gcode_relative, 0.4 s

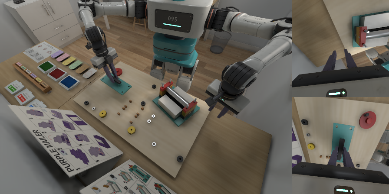R 476 -218 124, 5 16 -99, -97 25 0, 20. L 491 335 148, -16 8 -98, -46 -89 0, 34. Base. Camera 877 203 681, -52 -29 -81, -42 91 -5

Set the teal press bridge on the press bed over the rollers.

T1 G91 G1 X-8.0 Y87.9 Z36.2 A0.3 B0.2 C-3.2 S0.0
